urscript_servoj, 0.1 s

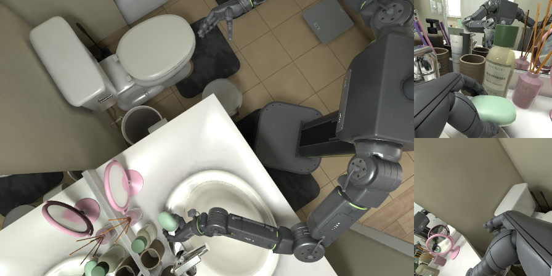R joints 46 56 -41 112 -101 35 -93, 559 -118 1114, 8 98 -18, 96 -13 -24, 81, tips 13 -10 103, 18 89 104, 3 90 105, -11 90 102, -24 88 86. L joints 14 55 -11 90 13 -52 111, 592 514 923, 71 -16 -69, -25 -97 -3, 45, tips 12 -12 104, 20 -68 105, 5 -70 105, -8 -33 50, -18 -33 46. Torso joints 735. Camera 510 276 1847, 1 -10 -99, -98 -20 1
servoj([0.8057, 0.9700, -0.7157, 1.9525, -1.7615, 0.6052, -1.6170]) # right
rq_move(0) # right
set_thumb([0.013, -0.010, 0.103]) # right
set_index([0.018, 0.089, 0.104]) # right
set_middle([0.003, 0.090, 0.105]) # right
set_ring([-0.011, 0.090, 0.102]) # right
set_little([-0.024, 0.088, 0.086]) # right
servoj([0.2361, 0.9548, -0.1865, 1.5731, 0.2304, -0.9083, 1.9418]) # left
rq_move(113) # left
set_thumb([0.012, -0.012, 0.104]) # left
set_index([0.020, -0.068, 0.105]) # left
set_middle([0.005, -0.070, 0.105]) # left
set_ring([-0.008, -0.033, 0.050]) # left
set_little([-0.018, -0.033, 0.046]) # left
set_torso([0.735])

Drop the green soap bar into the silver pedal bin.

servoj([0.2229, 0.9624, -0.1443, 1.7397, 0.2081, -1.0497, 1.9944]) # left
rq_move(160) # left
set_thumb([0.014, -0.030, 0.101]) # left
set_index([0.019, -0.057, 0.104]) # left
set_middle([0.005, -0.063, 0.104]) # left
set_ring([-0.008, -0.034, 0.049]) # left
set_little([-0.018, -0.034, 0.044]) # left
